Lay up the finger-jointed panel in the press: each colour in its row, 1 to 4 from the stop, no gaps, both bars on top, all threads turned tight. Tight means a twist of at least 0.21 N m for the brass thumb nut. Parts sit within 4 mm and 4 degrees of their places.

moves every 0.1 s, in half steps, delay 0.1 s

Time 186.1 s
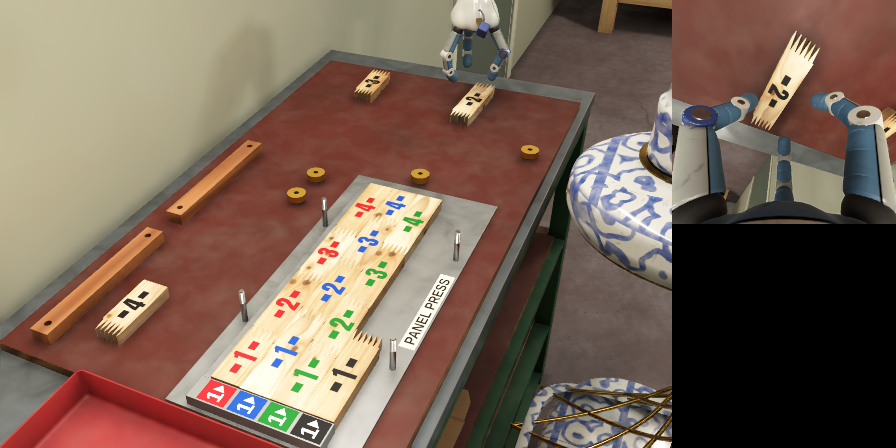C536 R560657597500600500413500549068t500459647i536521647m464521646e621555561

hold
hold
R500528497
R498556496
R498560496
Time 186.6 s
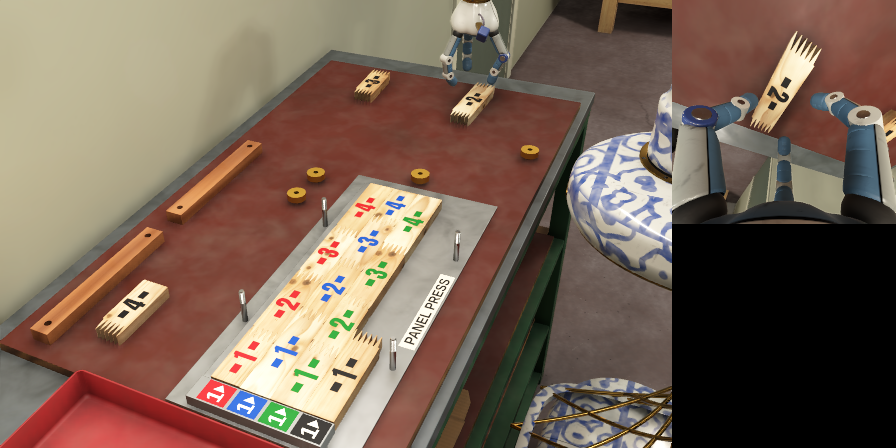C536 R560659597500600500413500549068t500459647i536521647m464521646e621556562

R500546497
R501536498502500501500
R500532500
R502520501
R500506500
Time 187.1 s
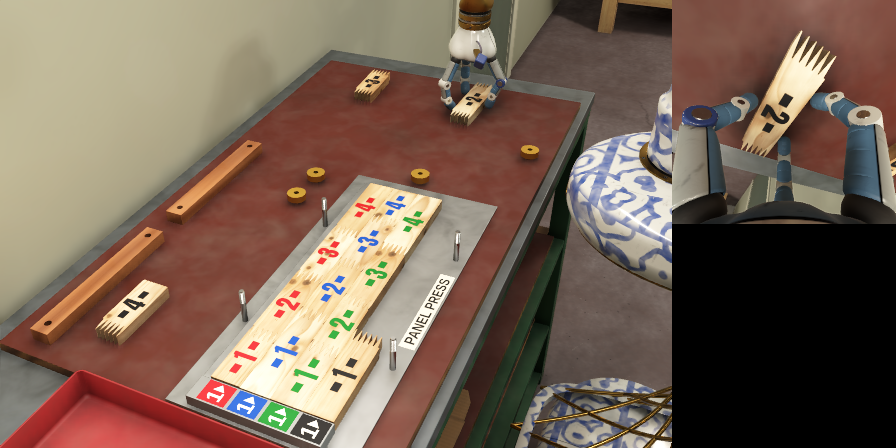C536 R560672596500600500413500549068t500459647i536521647m464521646e618561565

hold
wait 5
R501498498
hold
hold
hold
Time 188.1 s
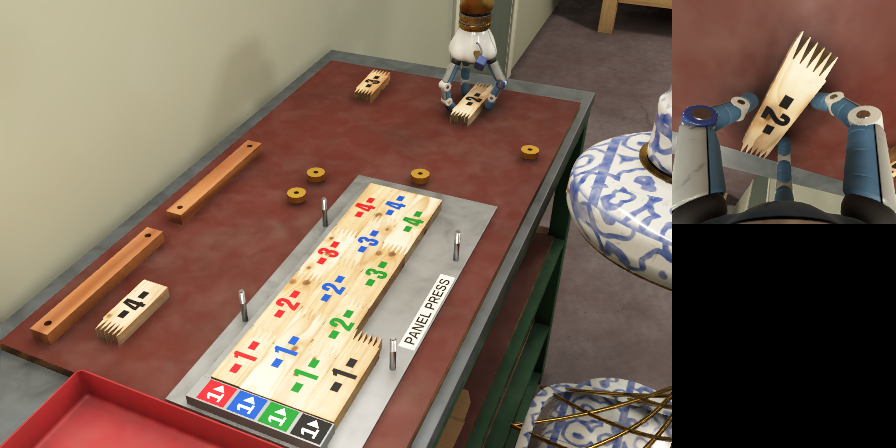C536 R560673596500600500413500549068t500459647i536521647m464521646e618561565

Rt500505500i496497500m504497500
hold
Rt500505500i496497500
Rt500505500i496498500m504498500
Rt500501500i496498500m504498500
Ri500500499
Rt500503499i498498499m501499500
Rt500507498i494496498m504497499
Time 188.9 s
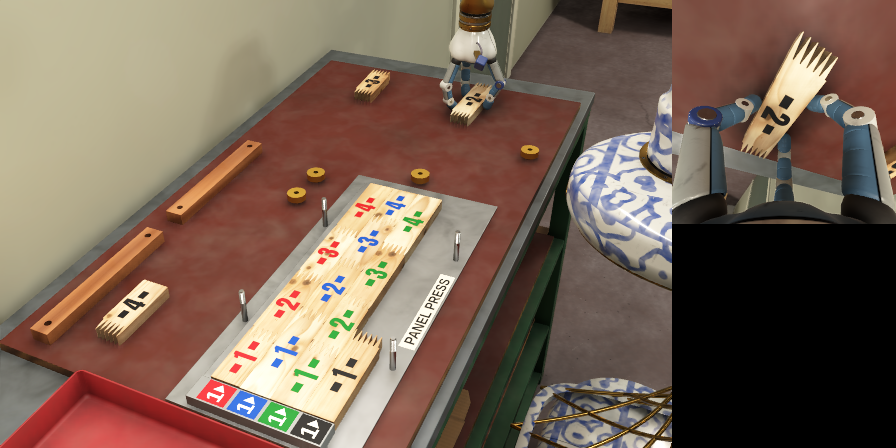C536 R560673596500600500413500549058t500463647i532519647m469519647e618561565

Rt500508498i492495498m506496498
Rm507495498
R500484500i495495499
R500456500m504496499e513482489
R500432500e519472481
R500418500e518466476
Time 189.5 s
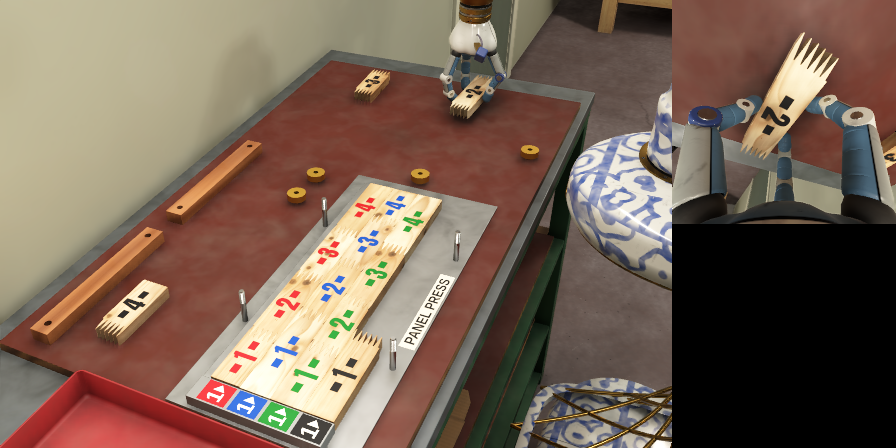C536 R560667596500600500413500549054t500464647i529518646m471518646e619560564

R498432499
R500464500
hold
hold
hold
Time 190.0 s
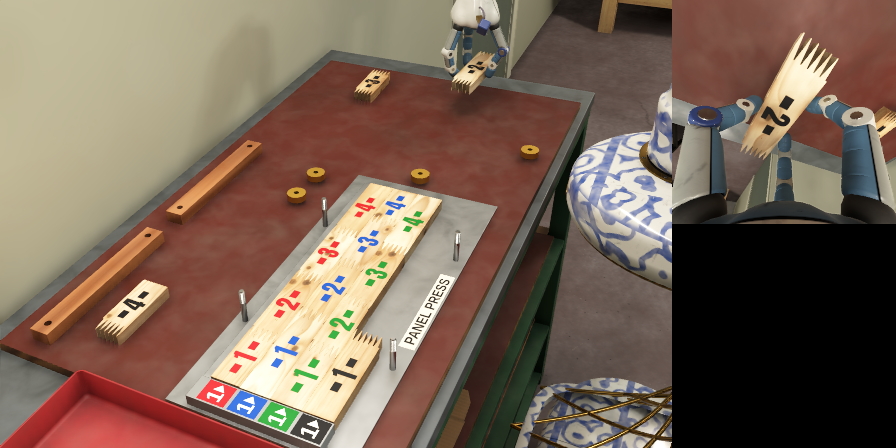C536 R560656596500600500413500549054t500464647i529518646m471518646e622554560

hold
R485500452
R471500402
R463498371500498500500
R464498370e474466458
R464500370e472472460
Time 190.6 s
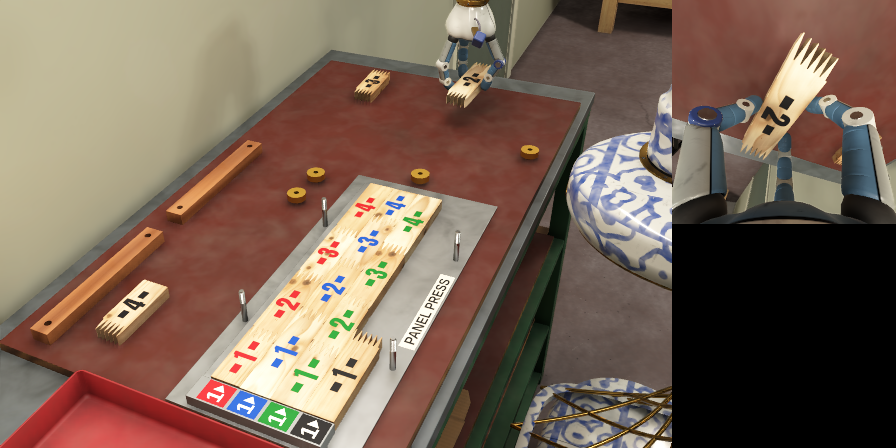C536 R555656580500600501413499549054t500464647i529518646m471518646e618548554

R464500367497498500500i496494499m503495499e465476460
R462500366e459478458
R461498367e456482458
R463498368500498500500e455488460
R463498368
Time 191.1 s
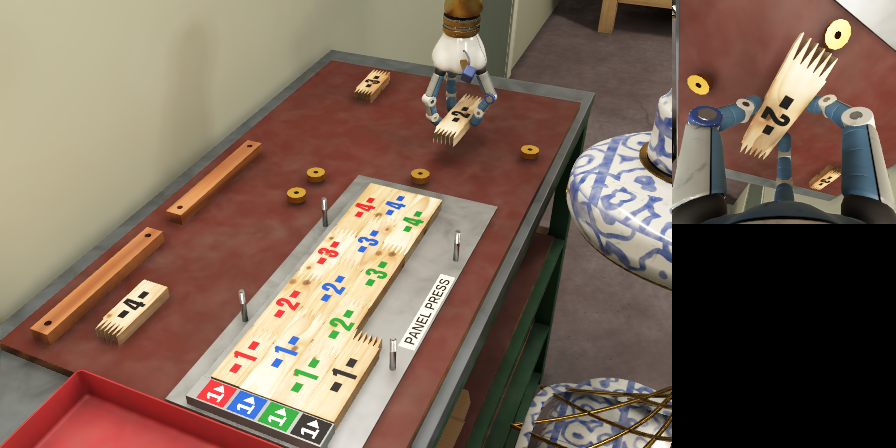C536 R545656546500600500412500548054t500464647i529518646m471518646e608542542

R462500366497498500500
R461500367
R463500368497498500500
R463498368499496502500e442510460
R463498368e441514459
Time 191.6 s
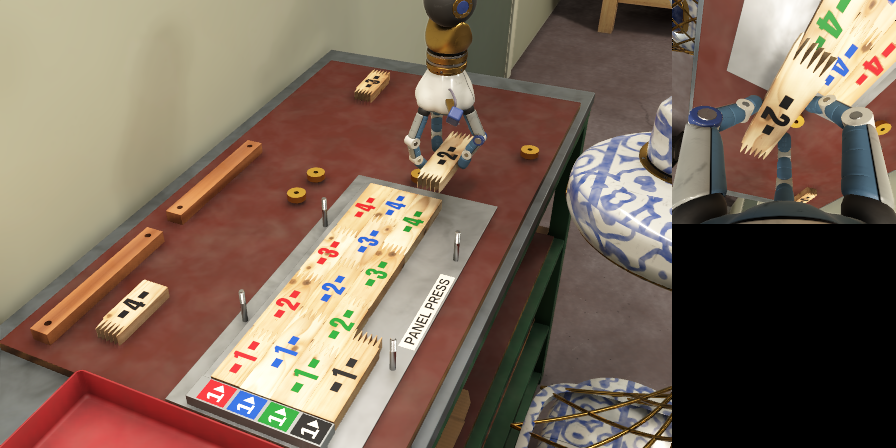C536 R535656511500600500412500547054t500464647i529518646m471518646e594540530

R463500368e437518454
R463500368e437522447
R463500368499498502500e437526444
R463498368e441530439
R461498370e441534435
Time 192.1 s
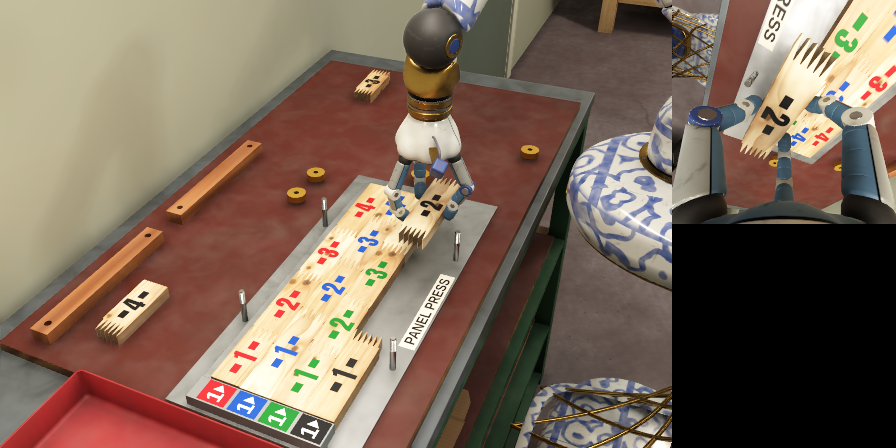C536 R525656477499600501411499545054t500464647i529518646m471518646e577546517

R463498374497498500500
R468500388i497494498m502496499
R481500431
hold
hold
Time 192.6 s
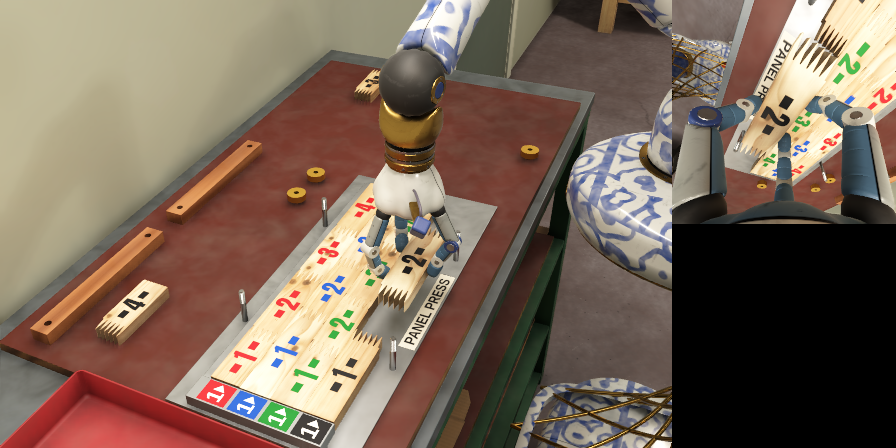C536 R517656447500600500410500544054t500464647i530517646m471518646e565555501

R500498503
R500504500
R502530501
R500556503
R500560503
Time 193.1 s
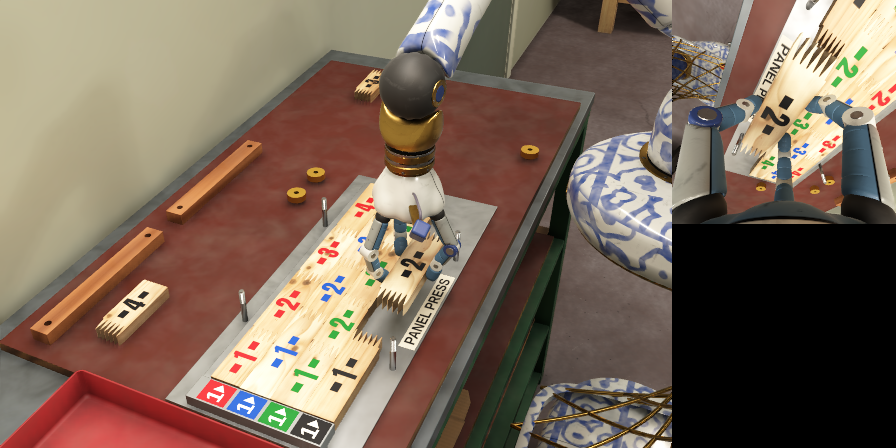C536 R517658447499600499410499544054t500464647i530517646m471518646e564555501

R502548501e480528497
R502538501500500500500
R500532500
R500518500
R500506500
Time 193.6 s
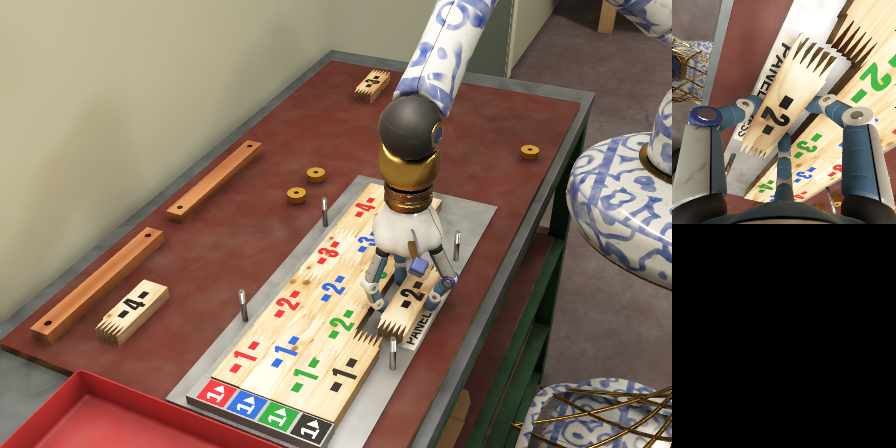C536 R517671448499600500410500544054t500464647i530517646m471518646e559562500

Ri495496499m504497499
hold
Rt500505499i496497499m503498499
R502498501502500501500t500502500i499499500m501499500
R503498500505500506500t500499500i501500500m499500500
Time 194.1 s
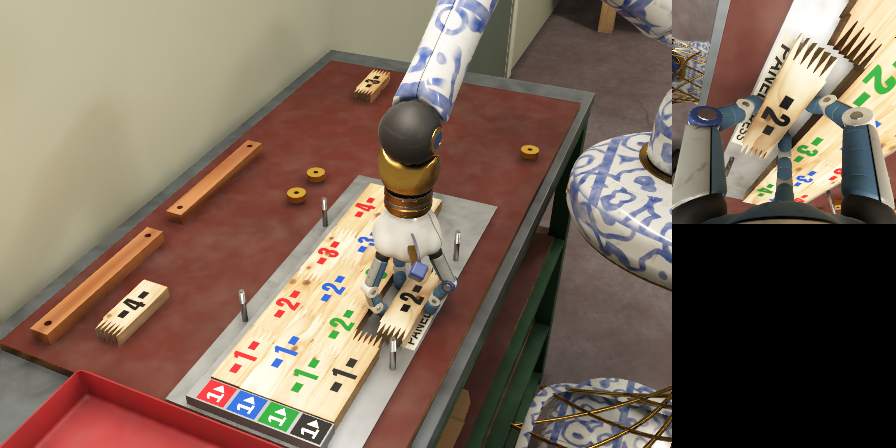C536 R517672448499600500410500544054t500464647i529518646m471518646e559562499

R503494500508500516500t500498500i502500500m498500500
R502490497512500524500t500498500i502500500m498500500
R504490498514502528500m498500500
R503490500513502527500t500499500
R493492502510500520500
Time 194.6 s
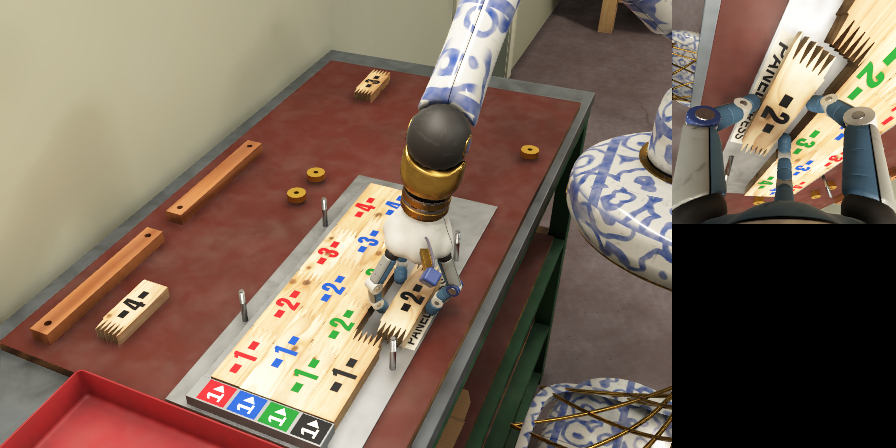C536 R517670448485599508412483544059t500461647i531519646m469519646e564556492

R481494509508500513500i501500500
R476496512506500509500m499501500
R479496512504500508500
R487498508502500507500
hold
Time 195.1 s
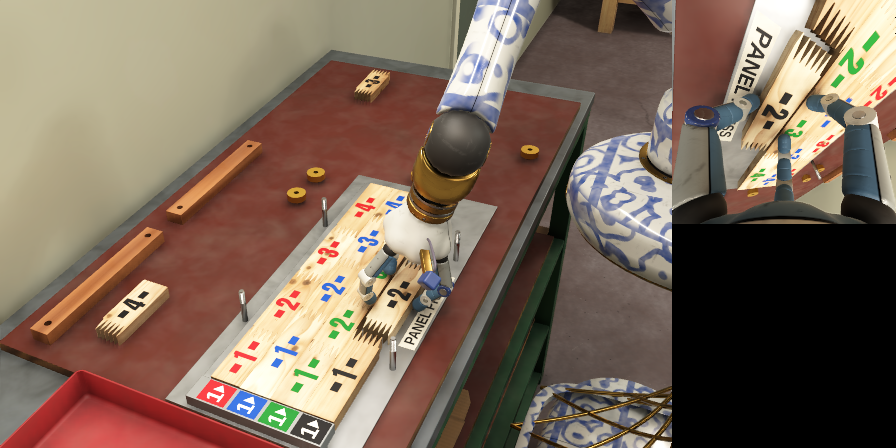C536 R513669450473595514415469543060t500461647i532519646m468519646e567553487

hold
Rt500502500
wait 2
R518496513491492498500t500499499i503502500m497501500
R538494526482482497500t500498499
R556488536472476497500i503502500m497501500
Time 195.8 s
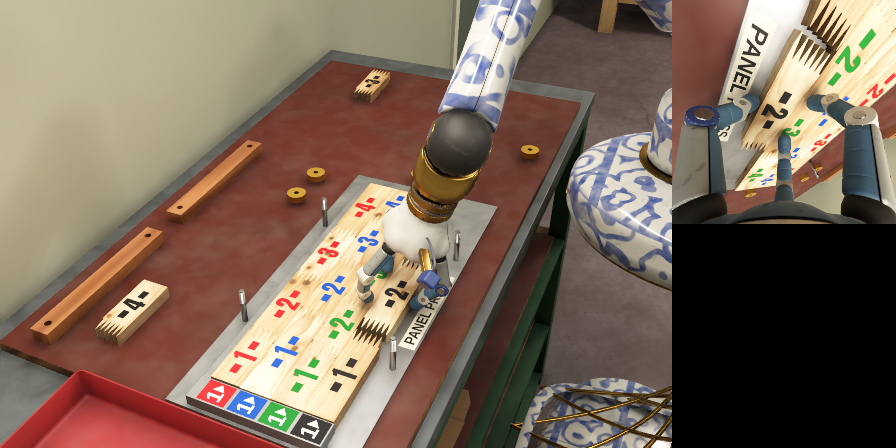C536 R513669451471595512415469542062t500460647i533519646m467520646e568552488

R560488537470474498500t500499500
R555490533474476498500
R545496526480482497500
R527512515487490498500
R510530507494496501500e486508495
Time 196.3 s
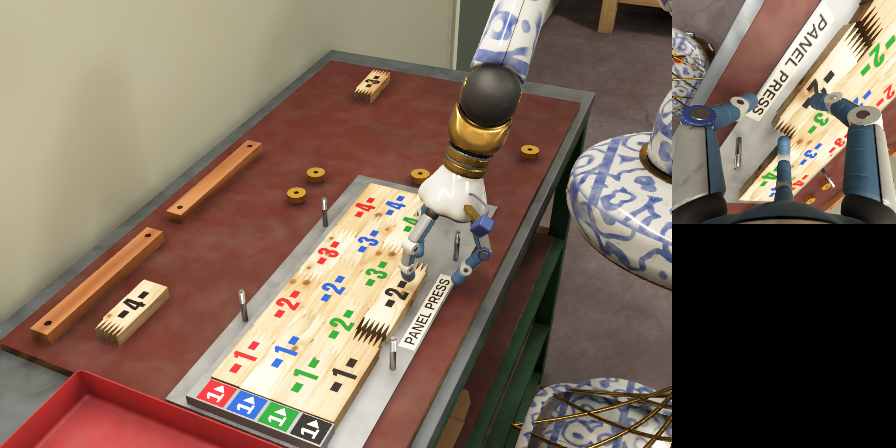C536 R527666458473595485407478529067t500458646i536521646m464521646e578542503

R496532495501500508500i501500500e490504446
R493518485503502512500e508492414
R497506483503502512500e512494432
R490506480501498513500t500496502e499502467
R484504478500478510500t500493503e490510500
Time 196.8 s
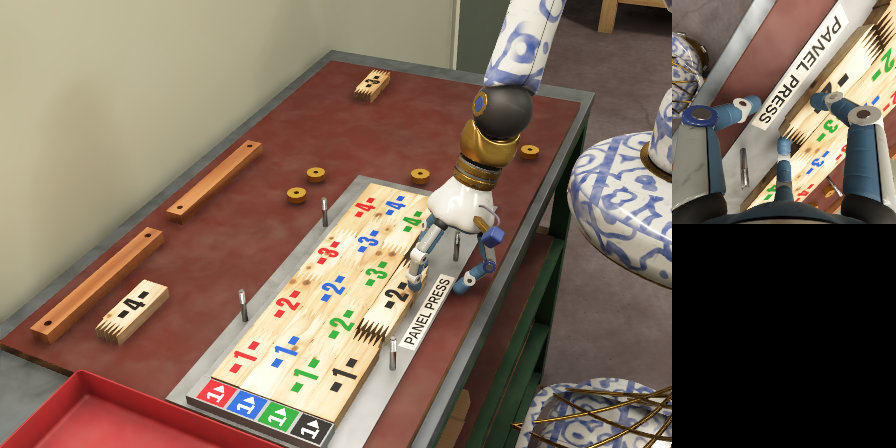C536 R528671458468593484408473529064t500463645i536521646m464521646e579542492

R484506478500456507500t500491503e483512520
R489506482499444504500t500489503e480514527
R490506483500448503500t500488504e478514531
R492508487500466503500t500487503m507503501e481514523
Rt500487503m510505502e484512515
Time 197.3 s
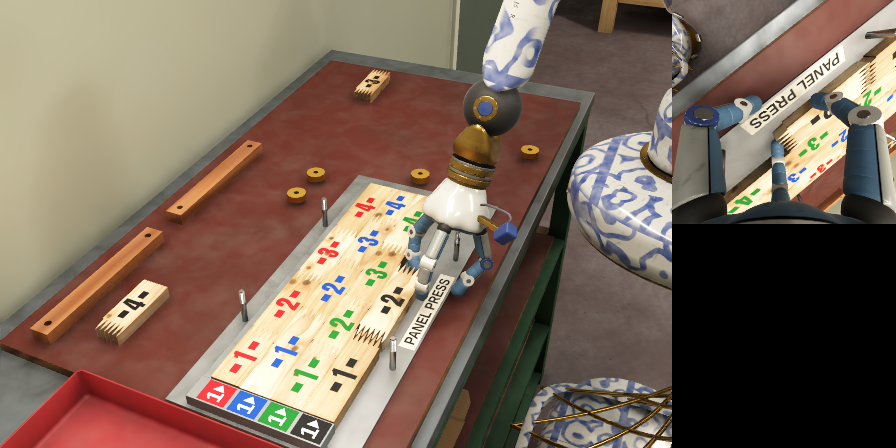C536 R527671454471592474405470501068t500463645i536521646m455515645e578542493

Rt500486502m512507502
Rt500485502m513509502
Rt500485502m514510501
R496512492498484506500t500484502m515511501
R499512492496470512500t500483502m516511501
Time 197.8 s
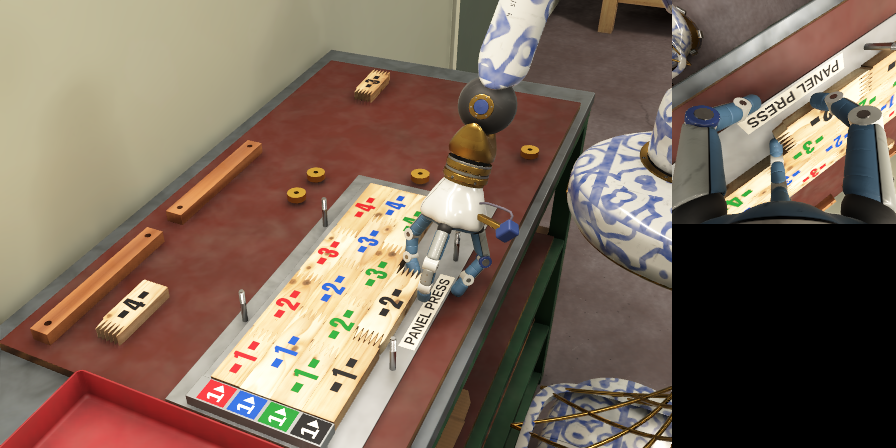C536 R527670454473592472405470492068t500462646i536521646m456513646e578542493

R498510493495470514500t500482502m516511500
R495510494496482509500t500480502m517512500
R492512491t500479502m518513499
Rt500479502m519514499
Rt500478502m520515499
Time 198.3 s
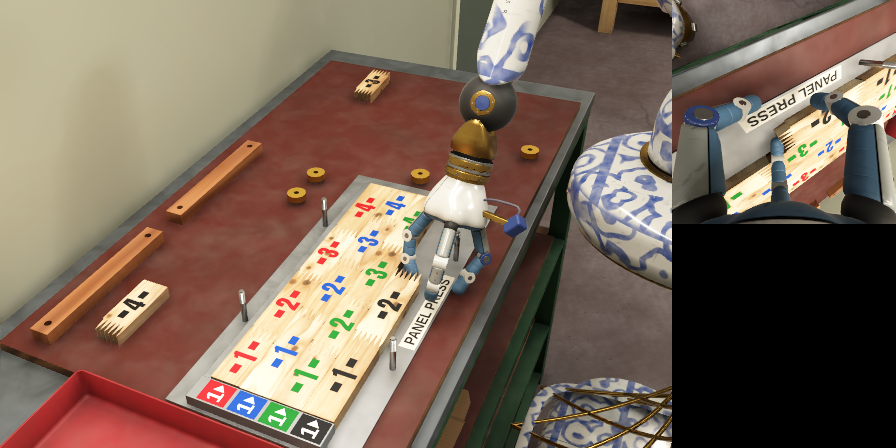C536 R528670454473590466408465481067t500462646i536521646m457513646e576544502

R494512495500504503500m521516499
R494510505500520500500t500477502m522517498
R496508512500532497500m522517498
R498506516500538497500t500477502m520517497
R500506517500540497500m514515497
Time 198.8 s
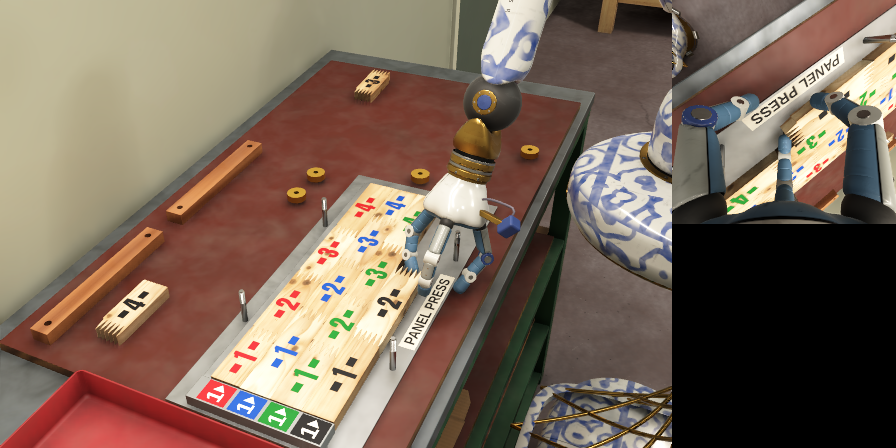C536 R527670456470591471405468499064t500459646i536521646m470522646e577543500

R500504520500542497500t500480501m508512498
R501504523500542497500m501509499
R502504521500540500500t500485500m489496502e500500510
R503496517500530500500t500489500m485489502e503498512
R502482511502514501500t500491500m487489502e518488496
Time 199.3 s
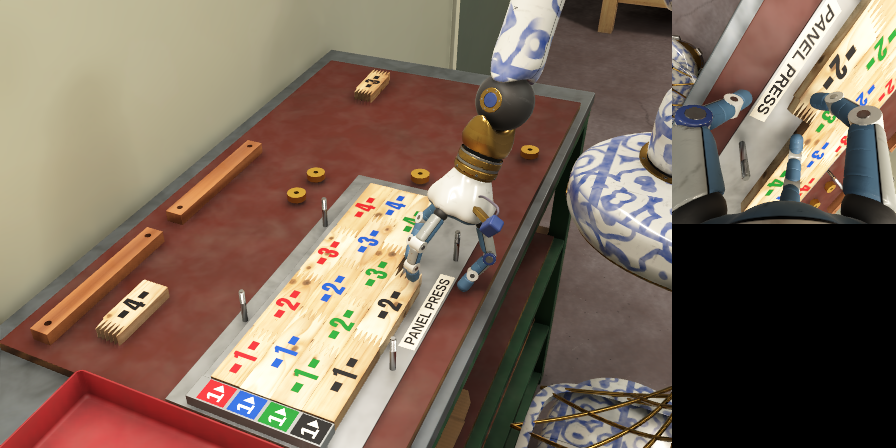C536 R528669461464592482410472534071t500450647i536521646m475530645e580541497

R500470503t500497500m492494501e535478473
R498464499t500510500m496497500e538476476
R497464498t500514500m498499500e530482502
R496464502e521488533
R497454528501502498500t500506499e525488568
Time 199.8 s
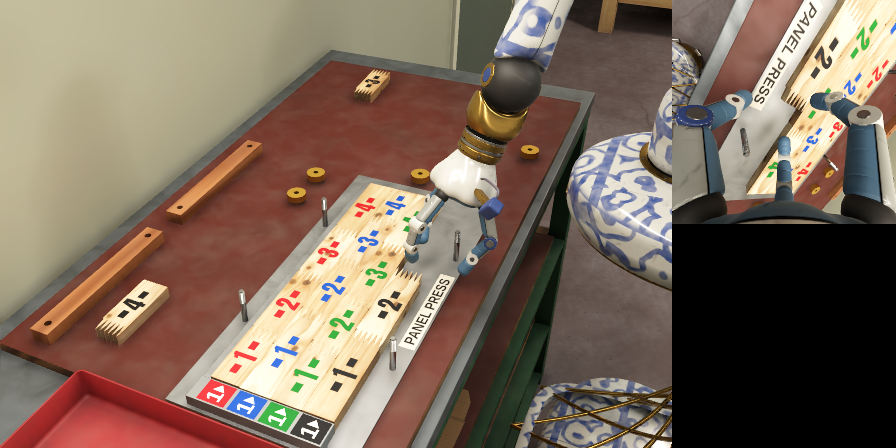C536 R527662462463591484412471537071t500454647i536521646m464521646e587536494

R496442556e539486588
R492452588502502494500t500501500e539492596
R489476616503500492500e529506596
R485494633505502494500e522516598
R484500640505502494500e522522595
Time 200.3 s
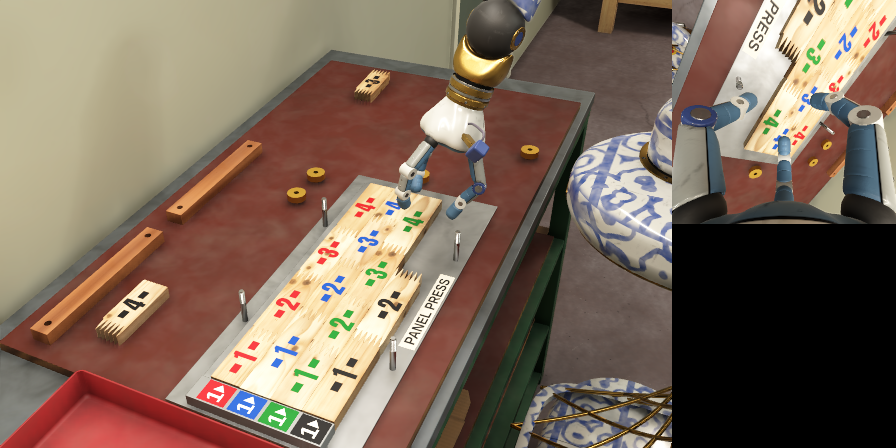C536 R526652482466593486411473537068t500458647i536521646m464521646e596534515

R486500641505502494500e524526589
R485500638505502494500e524528582
R485500638506504495500e523530574
R486500641508504493500e521532565
R487500639508504493500e518534560
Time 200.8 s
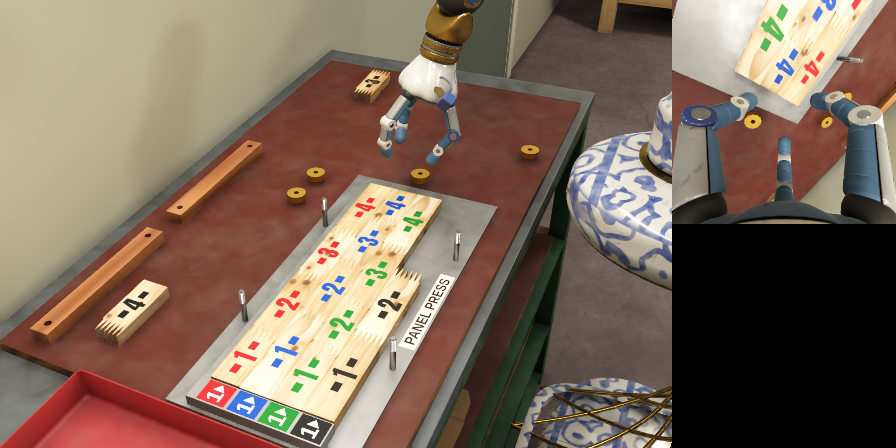C536 R522652518471595490411477538068t500458647i536521646m464521646e602541539

R485500638508502493500e514536555
R485500638508502493500e509538549
R485500638508504493500e504540545
R485500638509504494500e499542542
R485500638509504494500
